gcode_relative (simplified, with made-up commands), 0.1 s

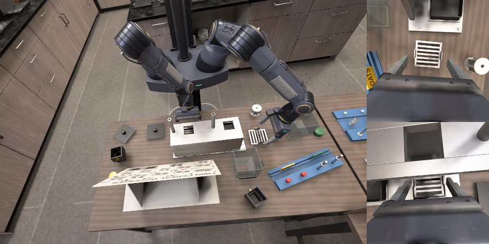R 425 -15 49, 56 0 -83, 0 -100 0, 94. L 484 335 60, -2 -39 -92, -100 6 0, 101. Base. Camera 896 22 832, -56 -7 -83, 6 99 -13

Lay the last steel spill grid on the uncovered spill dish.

T1 G91 G1 X0.1 Y-0.8 Z1.0
T2 G91 G1 X-0.5 Y-2.9 Z-6.8
